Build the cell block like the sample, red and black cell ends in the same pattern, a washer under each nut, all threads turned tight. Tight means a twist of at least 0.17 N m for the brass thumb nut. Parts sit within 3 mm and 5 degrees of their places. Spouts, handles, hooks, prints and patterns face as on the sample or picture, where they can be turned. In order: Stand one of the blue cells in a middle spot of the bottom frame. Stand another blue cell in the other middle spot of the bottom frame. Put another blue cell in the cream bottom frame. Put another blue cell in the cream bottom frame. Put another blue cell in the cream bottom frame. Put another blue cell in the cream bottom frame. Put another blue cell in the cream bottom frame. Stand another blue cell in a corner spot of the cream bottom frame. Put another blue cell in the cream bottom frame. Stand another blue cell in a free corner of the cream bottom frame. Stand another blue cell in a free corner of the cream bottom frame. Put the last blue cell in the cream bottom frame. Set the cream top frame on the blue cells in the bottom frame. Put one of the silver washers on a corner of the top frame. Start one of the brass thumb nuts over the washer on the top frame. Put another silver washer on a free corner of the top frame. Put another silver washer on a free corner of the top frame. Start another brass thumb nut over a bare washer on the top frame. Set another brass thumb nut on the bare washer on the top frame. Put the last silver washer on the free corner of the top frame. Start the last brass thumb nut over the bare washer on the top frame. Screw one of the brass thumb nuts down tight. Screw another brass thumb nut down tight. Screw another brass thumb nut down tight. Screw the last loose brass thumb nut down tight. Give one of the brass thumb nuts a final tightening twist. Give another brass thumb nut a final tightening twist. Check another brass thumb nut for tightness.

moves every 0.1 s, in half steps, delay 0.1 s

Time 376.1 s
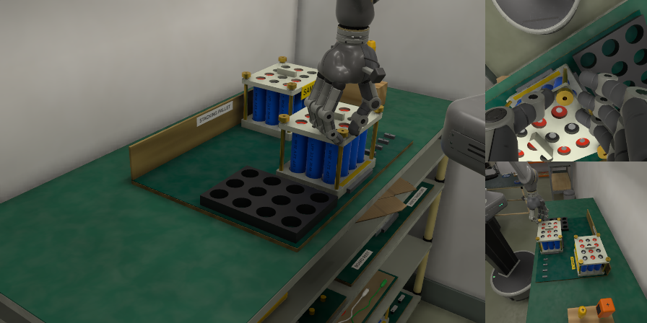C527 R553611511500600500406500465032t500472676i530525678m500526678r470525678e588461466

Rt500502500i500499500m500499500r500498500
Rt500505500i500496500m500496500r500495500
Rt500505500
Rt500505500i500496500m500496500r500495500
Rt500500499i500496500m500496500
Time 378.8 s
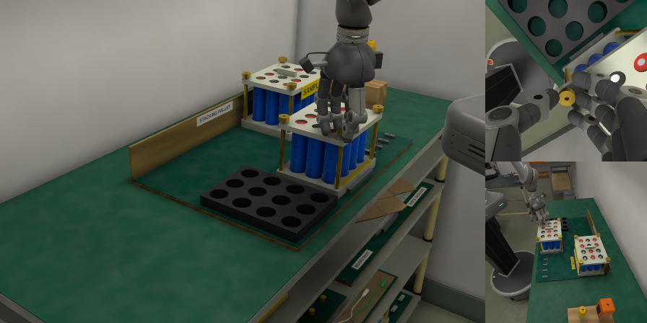C527 R553611511501600499497501600020t500478675i530516676m500522677r470514676e573469449

R502500504502612501500
R501500503500612500500
R502500504500612500500t500510497e453552446
R503500502500612500500
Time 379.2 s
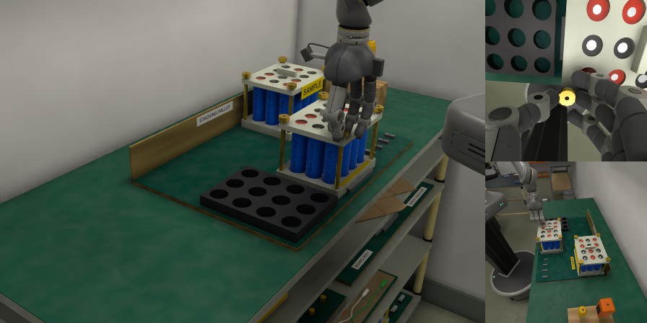C527 R553611511500600499572500569020t500479675i530515676m500522677r470513676e563478437

R503500502500612500500
R503500502500612500500t500509497i500501500
R504500500501612498500t500508497m500494498r500501500
R504500500500612500500
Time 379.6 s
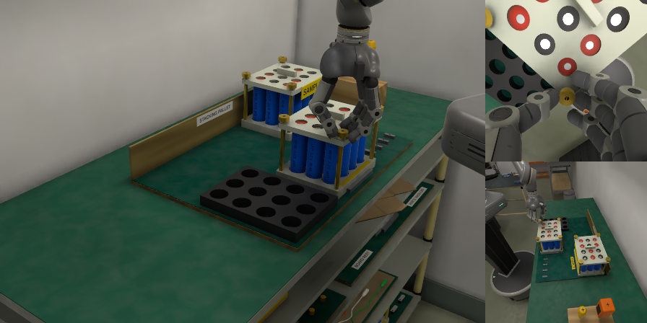C527 R553611511500600500600500492020t500479676i530515676m500522678r470513676e555491427

R504500500500612500500m500494499
R504500498498612499500t500507498m500495499
R504500498500598500500t500503499m500498499
R504502498500576500500t500500499m500501500
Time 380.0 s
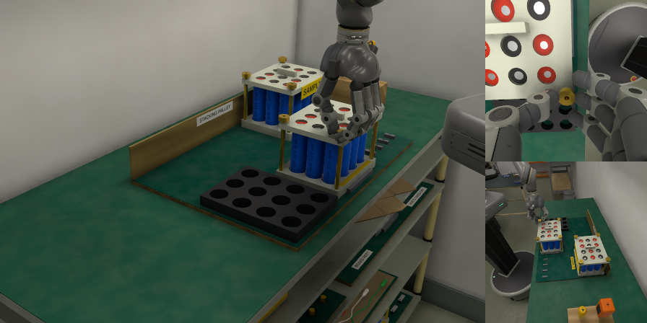C527 R553611511500600500568500427020t500478676i530516676m500521678r470514676e549502421

R504500498500546500500t500498500i500502500m500503500r500502500
R503500499500518500500t500498500i500503500m500504500r500503500
Rt500497500i500505500m500505500r500505500
Rt500496500i500506501r500508501
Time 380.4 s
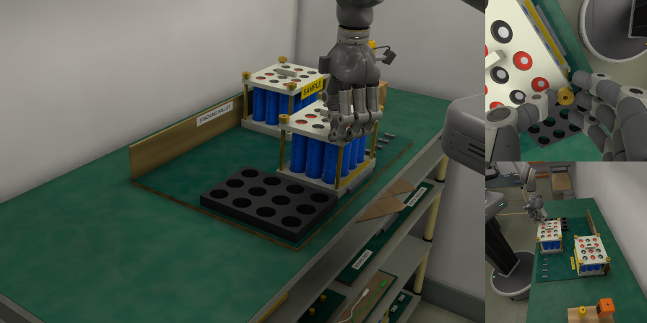C527 R553611511500600500537500407025t500476676i530518676m500524678r470516676e546509418

Rt500496499i500506501m500501500r500508501
Rt500497500i500505502r500506502
R502500501500482500500t500499500i500504501r500504501
R502500501500454500500
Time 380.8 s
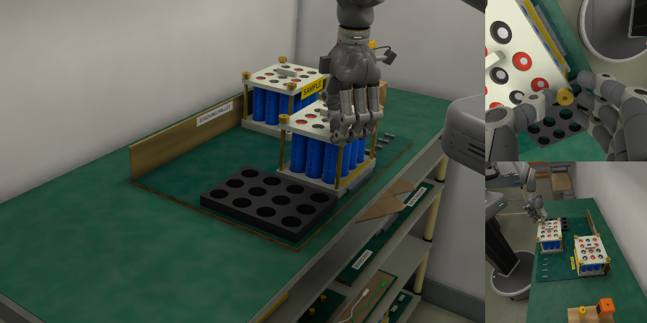C527 R553611511500600500538500408031t500472676i530524678m500526678r470524677e547508418

R502500501500424500500
R502500501500400500500r500501500
R500500500500388500500
R500498500500384500500
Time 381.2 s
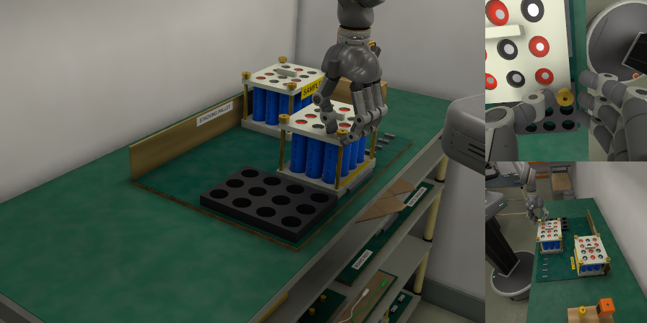C527 R553612511500600500585500448031t500472676i530526678m500526678r470525678e552495424

R501498503500384500500
R501498503500384500500
R499500502500384500500e540444542
R500500500500384500500
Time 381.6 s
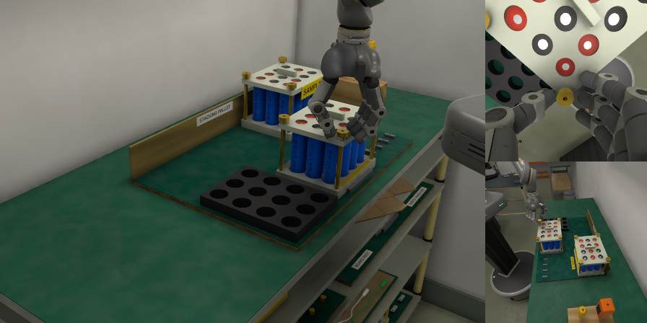C527 R553612511500600499594500534031t500472676i530526678m500526678r470526678e561481435

R500498500500384500500
R499498502502386501500
R499500502502386501500
R500500500500384500500e537468548
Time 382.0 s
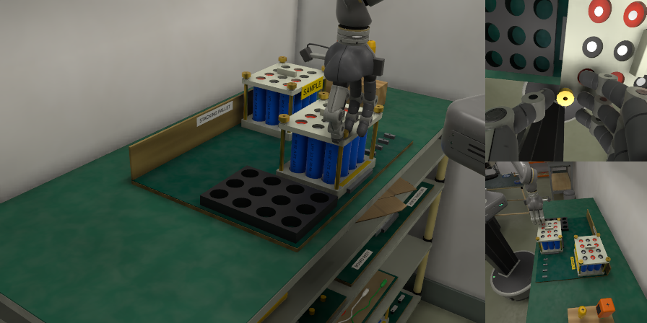C527 R553612511500600500533500594031t500472676i530526678m500526678r470526678e571470446

R498498499500384500500
R498500499500384500500
R500500500500386500500
R500498500500386500500
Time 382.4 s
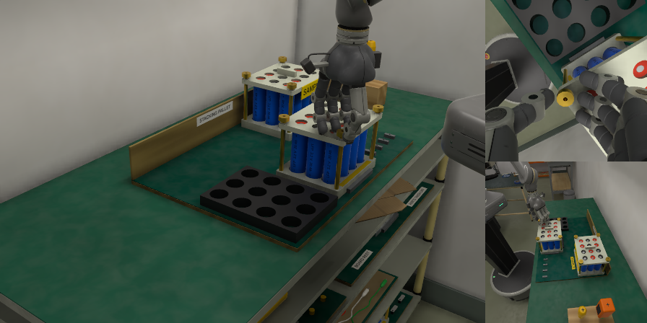C527 R553612511500600500448500585031t500472676i530526678m500526678r470526678e579465456

R500498500500384500500e525488531
R501500498500384500500
R499500497500384500500
R500500500500386500500
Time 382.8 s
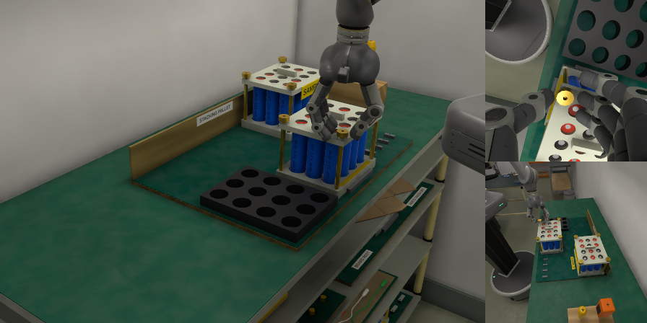C527 R553612511500600500401500513031t500472676i530526678m500526678r470526678e586462464

R500500500500386500500
R501500498500384500500e517496522
R501500498500386500500
R503500499500390500500t500501500
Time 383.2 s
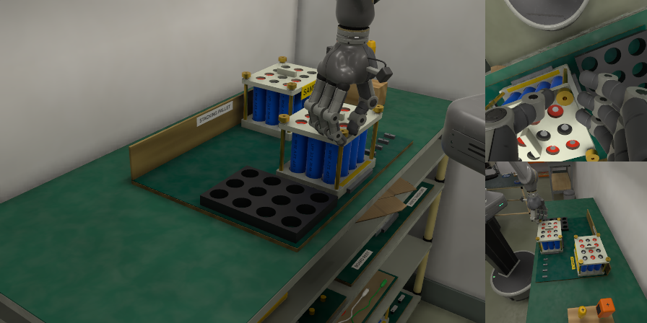C527 R553612511500600500427500432031t500472676i530526678m500526678r470526678e590461469

R502500501500390500500t500505500i500495500m500496500r500496500
R502500501500390500500
R500500500500400500500t500505500r500496500
R501500498500420500500t500505500i500496500m500496500r500496500e509498508
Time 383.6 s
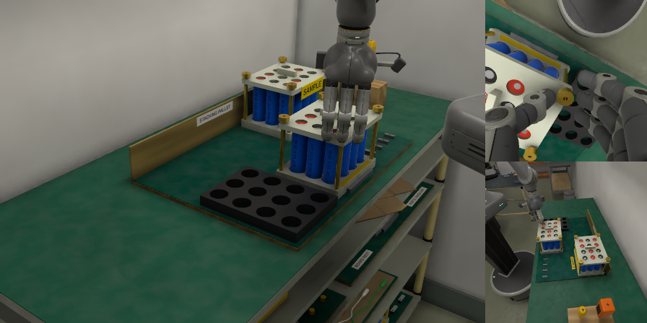C527 R553612511500600500492500400025t500475676i530523678m500523678r470523678e593460473

Rt500499500r500496500
R501500498500518500500t500503499i500499500m500501500r500499500
R498500499500564500500t500507497i500498499m500499499r500498499
R498500499500594500500t500513495i500496498m500496498r500497498
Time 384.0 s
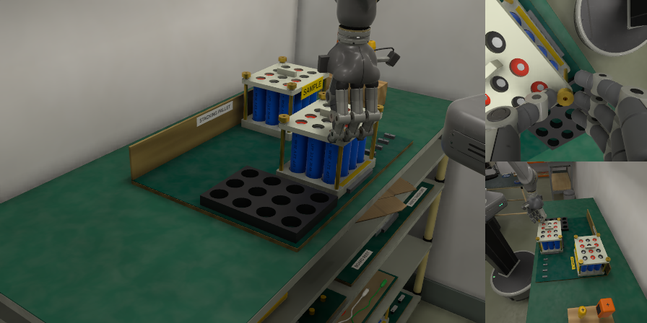C527 R553612511500600500513500401022t500476676i530519678m500521678r470520678e593460473

R500500500500608500500t500513495i500495498r500496498
R501498498500612500500t500513496m500494499r500496499e482502475
R499498497500612500500
R498498496500614500500i500498500m500493498
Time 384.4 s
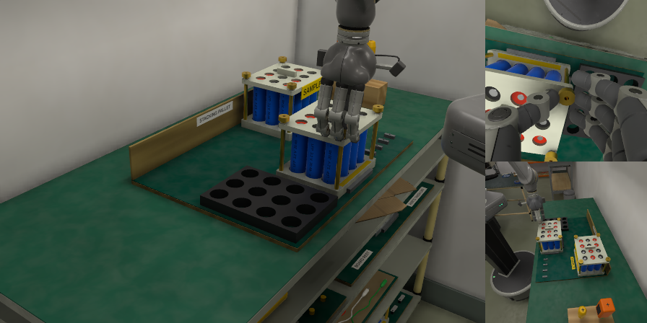C527 R553612511500600500438500422019t500479675i530515676m500521677r470516676e590461469

R497498498500616500500
R497500498500618500500t500511496e474508469
R497500498500618500500t500510496m500494498
R496498500500616500500t500509497i500501500r500501500
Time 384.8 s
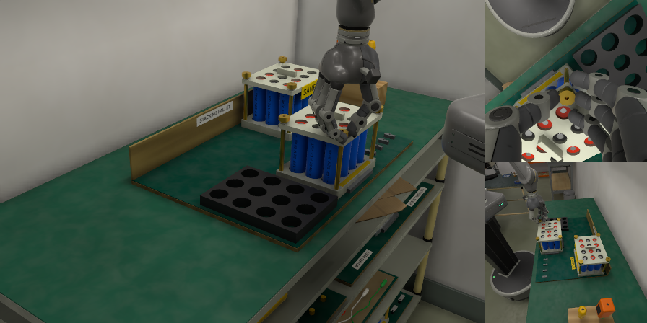C527 R553612511500600500400500498018t500479675i530514676m500521677r470515676e585462463

R497498501500616500500t500508497e472510465
R497498501500618500500m500495499r500501501
R496500502500616500500
R498500503500616500500e466520459
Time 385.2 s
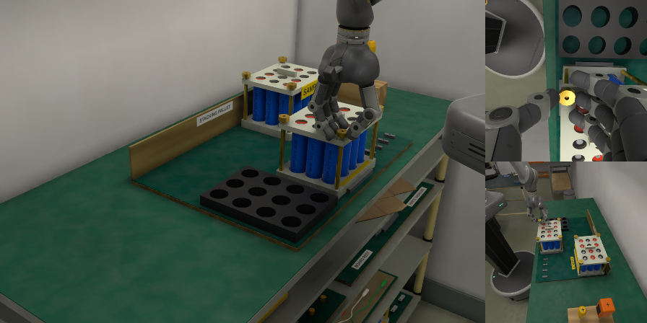C527 R553612511501600500435501576019t500479675i530514676m500521678r470516676e579465456

R498498503502618501500t500507497
R498498503502618501500i500501501
R498500503500616500500t500507498r500501500e455534450
R501500503500618500500t500508498i500500501m500494499r500499500
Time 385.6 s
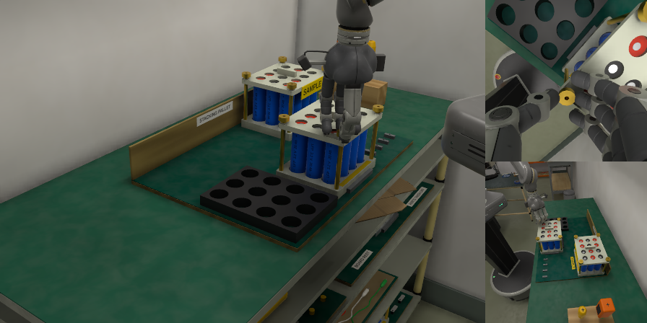C527 R553612511500600500518500598019t500479675i530515676m500521678r470516677e571471446

R501498503500618500500
R501498503500618500500t500507498r500499500e451552445
R502500504500616500500t500506498i500501500m500495498r500501500
R502500501501616498500t500504498m500497498r500502500
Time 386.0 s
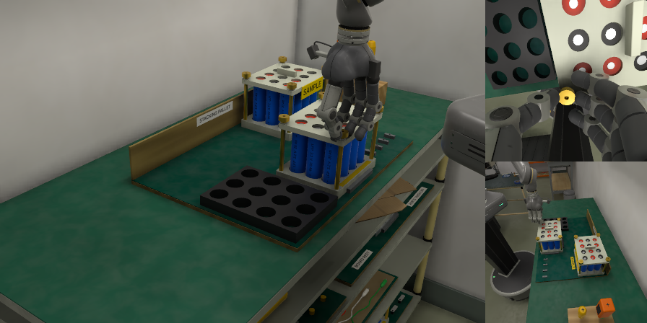C527 R553612511500600499588500548019t500479676i530515677m500521678r470515677e561481434

R503500502500618500500t500503499i500502501m500497499r500503501
R503500502500618500500i500502500
R503500499500616500500t500505498i500501500m500496499r500501500
R503500499500616500500t500506498
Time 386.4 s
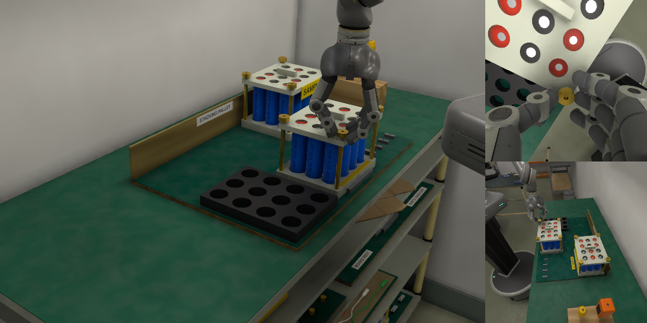C527 R553612511500600500593500463020t500478676i530517677m500521678r470518678e552496424

R503500499500610500500t500504499m500498499
R503500499500590500500t500501500m500499500
R503500499500562500500t500499500i500501500m500501500r500501500
R503500499498530499500t500497500i500503500m500503500r500503501
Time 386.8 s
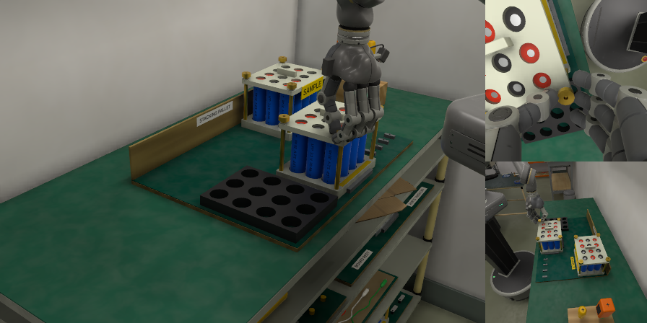C527 R553612511499600500544501410021t500477677i530517677m500521678r470518677e547508418

R503500499498508499500t500496500i500504501m500504500r500505501
Rt500495499i500507500m500506500r500507500
R500500500i500507500m500503500r500506500
Rt500498499i500505500
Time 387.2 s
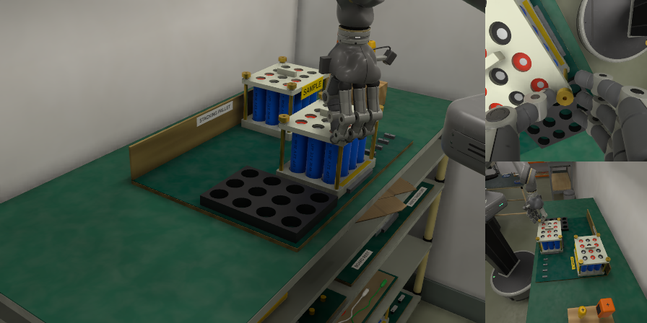C527 R553612511500600500536500407030t500473676i530522678m500526678r470523678e546509418

R500500500500490500500
R500500500500466500500
R502500501500436500500
R502498501500408500500
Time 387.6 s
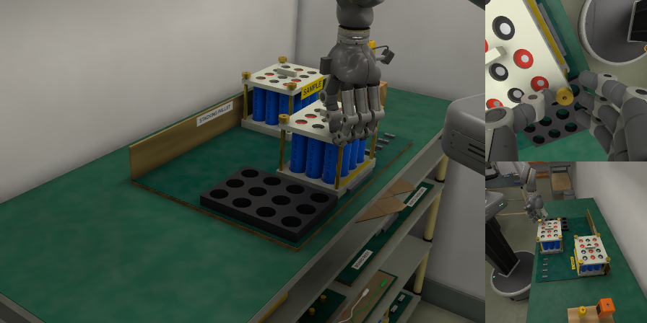C527 R553612511500600500553500415031t500471676i530525678m500526678r470526678e548504420

R502498501500390500500e529436529
R502498501502384501500
R499500502502384501500
R499500502500386500500
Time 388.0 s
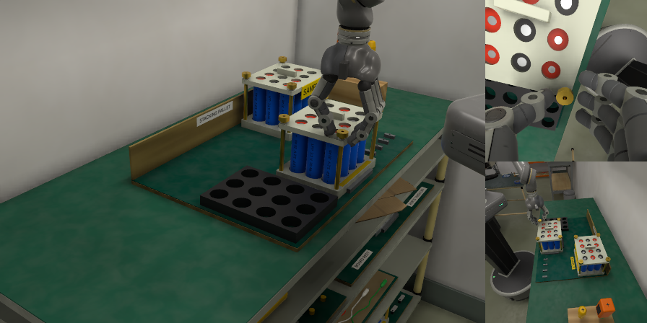C527 R553612511500600500598500482031t500471676i530525678m500526678r470526678e556489428

R501500503500384500500
R502498501500384500500
R500498500500386500500
R499498502500384500500
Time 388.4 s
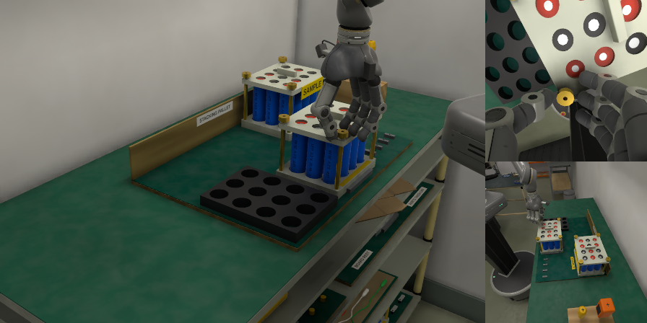C527 R553612511500600500583500556031t500471676i530525678m500526678r470526678e563479437

R499500502500384500500e540460547
R498500499500386500500
R498500499500386500500
R500498500500384500500
